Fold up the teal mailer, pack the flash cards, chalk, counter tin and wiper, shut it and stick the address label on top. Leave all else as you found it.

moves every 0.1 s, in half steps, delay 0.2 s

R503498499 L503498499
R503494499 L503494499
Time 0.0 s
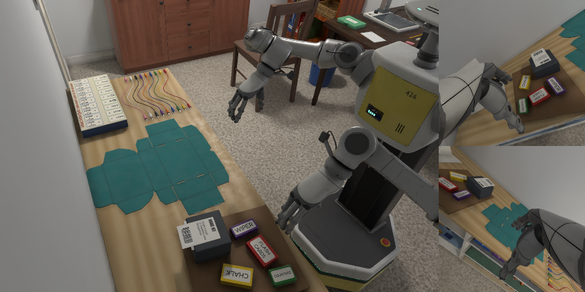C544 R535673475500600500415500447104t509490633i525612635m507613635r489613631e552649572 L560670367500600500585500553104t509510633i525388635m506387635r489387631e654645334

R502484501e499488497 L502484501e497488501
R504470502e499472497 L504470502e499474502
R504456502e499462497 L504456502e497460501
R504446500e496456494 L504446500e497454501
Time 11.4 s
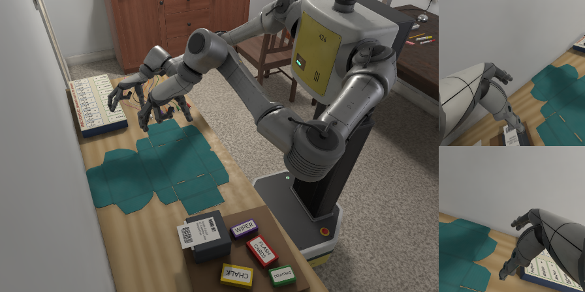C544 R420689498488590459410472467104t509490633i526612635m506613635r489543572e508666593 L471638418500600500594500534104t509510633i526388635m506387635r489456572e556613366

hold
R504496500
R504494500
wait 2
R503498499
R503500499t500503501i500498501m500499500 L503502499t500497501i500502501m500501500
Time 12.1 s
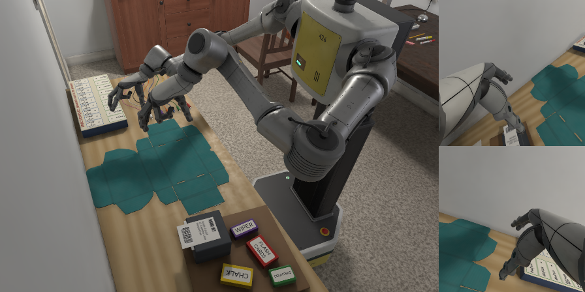C544 R420688498488590459410472466104t509490633i526612635m506613635r489543572e508666593 L471638418500600500594500534104t509510633i526388635m506387635r489456572e556613366

R503512499t501507501i500495501m500495500 L501536491505496508500t501493501i500506501m500505500
R503524499500502500500t502510500i500491500m500492500 L497578482509494517500t502490501i500509501m500508500
R504530498t502510500i500492499m500490500 L495600474510492522500t502490500i500508499m500510500
R504530498t502509500m500489500 L495602474510492522500t501491500m500511500
R503530499t501509500i500495499m500489500 L495602474510492522500t501491500m500511500
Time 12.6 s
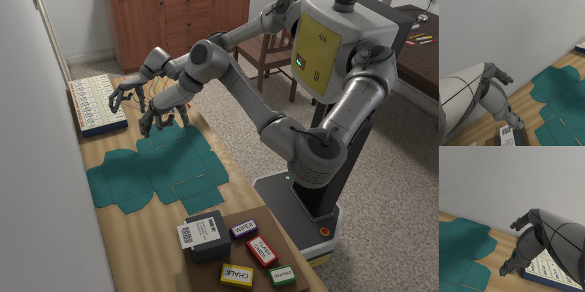C544 R420691498488590459410473467093t510497634i526605637m506608635r489543572e509667592 L470646417495600503593504536092t510503634i525397637m506392635r489456572e560620364

R502528501t502510500i500493500m500489500 L496604476510492522500t502491500i500503499m500511500e551584496
R503526499t502510500i500490500m500489500 L495604478510492522500t502491500i500507500m500511500e550582502
R503526499t502510500i500489500m500489500 L495602478510492522500t502491500i500510500m500511500
R503528499t501508500i500489500m500495500 L495600478511492521500t501491500i500510500m500505500
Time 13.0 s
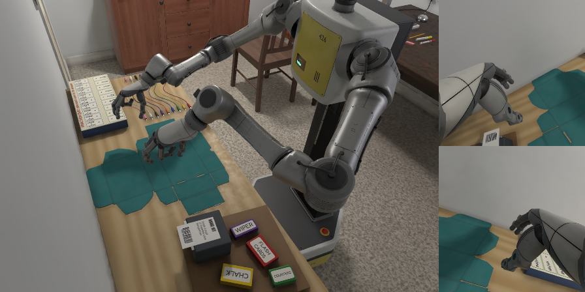C544 R420698498487590459410473467070t512509634i526597635m506594635r489543572e511670591 L468668412479597509589516542072t512491634i526400635m506406635r489456572e570638362

R503528499t500502500i500495500m500495500 L495600481510494518500t500498500i500511500m500505500
R503526499t500502500i500495500 L497596486505494515500t500498500i500505500e535570528
R503524499i500499500 L497592493503496511500t500498500i500505500e526562530
R502526501t501511499i499494500m500495499r500500498 L499590497503498507500i500501500e518556532
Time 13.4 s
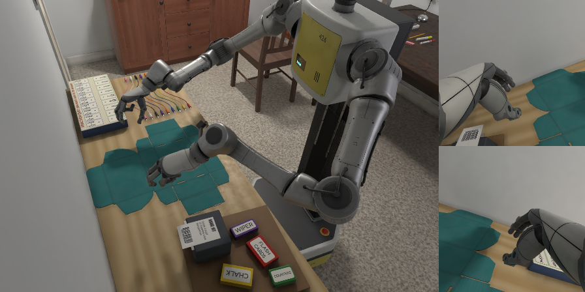C544 R420704498487590459410473467049t513519634i526584635m506584635r489543572e512673589 L465689407465593514584524548051t513482634i526413635m506416635r489456571e581656365

R503526499t500501500i500498500m500499500r501500500 L502584501t501490499i500505500m500505499r500500498e512550531
R503516499t500505500i500497500m500497500r500500499 L501554503t500499500i500502500m500501500r501500500e505530522
Rt499496500i501501500m501502500r500500501
Ri500501500 Lr500500501
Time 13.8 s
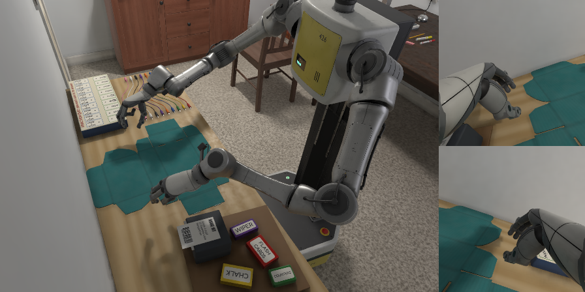C544 R420711497487590459410473467040t514524634i525580635m506580635r489543571e514676587 L465710406461591516582527550040t514476634i526419635m506421635r489456570e585669372

Rm500502500
L503498499
hold
hold
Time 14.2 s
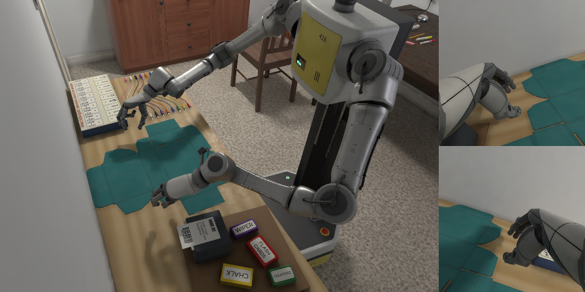C544 R420711497487590459410472467044t514521634i525581635m507581635r489543571e514676587 L465711407460590516582527550044t514479634i526419635m506419635r489457571e586669373

L503496499
hold
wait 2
R503520499 L501520503
R504542500 L501542505
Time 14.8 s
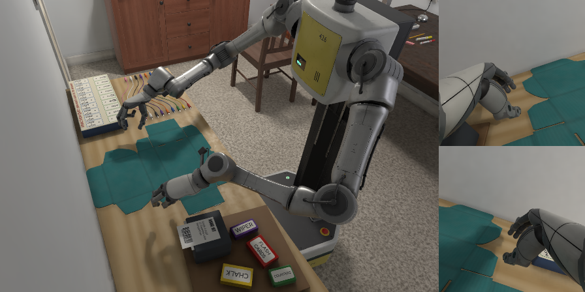C544 R420711497487590459410472467044t514521634i525581635m507581635r489543571e514676587 L465711406460590515582527550044t514479634i526419635m506419635r489457571e586669372

R504548500 L501548505
R504538498 L502538504
R503528499 L502528501
R504520498 L502520501
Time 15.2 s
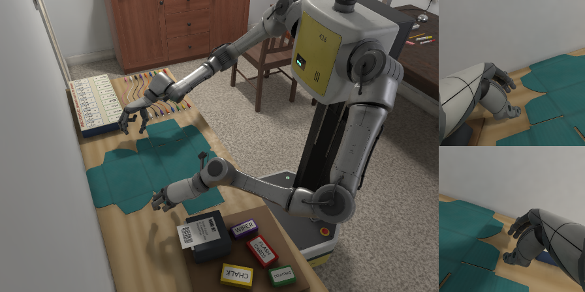C544 R421718497487590459410473467044t514521634i525581635m507581635r489544571e516679585 L464718407460590515582527550044t514479634i526419635m506419635r489457571e586673376

R503512499 L502512501
L500512500t500502500
R498510499t499496501 Lt499504500
hold
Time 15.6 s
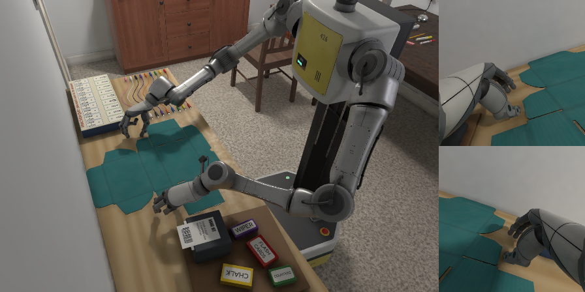C544 R421722497487590459410472467042t514523633i525581635m507581635r489543571e517680584 L465722408460590516582528550041t514477634i526419635m506419635r489457571e587675378

R501510498t499495501 Lt499505501
R504506493 L497504505
R507500485t499494502 L494500513t499505501e490500505
R510500480 L492498521t499506501
